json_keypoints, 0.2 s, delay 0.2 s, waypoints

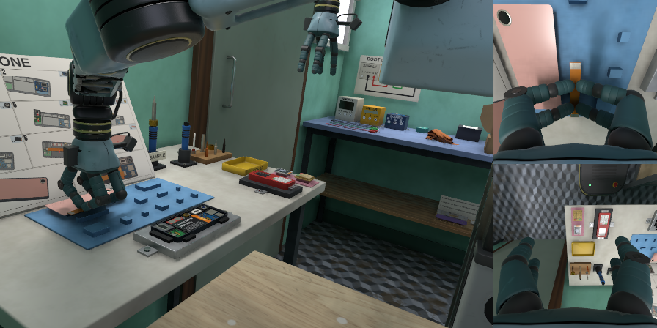R 355 -270 1122, 0 0 -100, 0 100 0, 112, tips 19 -66 131, 19 66 131, -19 66 131, -19 -66 131. L 520 272 838, 0 0 -100, -100 0 0, 0, tips 19 8 110, 19 -8 110, -19 -9 109, -19 9 110. Base. Camera -9 659 1119, 49 -83 -26, -84 -53 11
{"right": {"points": [355.7, -270.1, 1242.2, 355.4, -335.8, 1122.2, 355.3, -204.1, 1122.3], "thumb": [18.6, -65.8, 131.2], "index": [18.6, 65.7, 131.2], "middle": [-18.6, 65.7, 131.2], "ring": [-18.6, -65.7, 131.2]}, "left": {"points": [520.1, 272.1, 957.7, 510.2, 271.9, 837.6, 530.6, 271.9, 837.7], "thumb": [18.6, 8.5, 109.7], "index": [18.6, -8.2, 109.7], "middle": [-18.6, -8.6, 109.5], "ring": [-18.6, 8.6, 109.5]}, "base": [0.0, 0.0, 0.000]}

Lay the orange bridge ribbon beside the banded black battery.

{"right": {"points": [355.9, -270.4, 1242.1, 355.7, -336.0, 1122.0, 355.6, -204.3, 1122.2]}, "left": {"points": [459.2, 244.2, 973.2, 448.9, 244.0, 853.2, 469.8, 244.0, 853.3], "thumb": [18.6, 5.2, 108.1], "index": [18.6, -4.7, 107.3], "middle": [-18.6, -5.7, 107.2], "ring": [-18.6, 5.8, 107.5]}, "base": [-0.1, 0.0, 0.000]}
